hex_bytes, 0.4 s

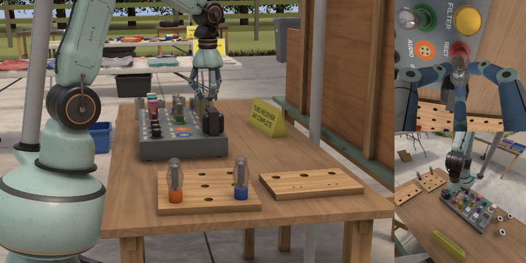R 28 292 1533, -1 100 1, 97 1 -22, 25, tips 0 -21 145, 18 10 145, -17 10 145. Base. Camera 459, 0 26 97, 100 2 0

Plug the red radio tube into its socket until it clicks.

80180286B800800800ED9800800800800800800800800800800800800
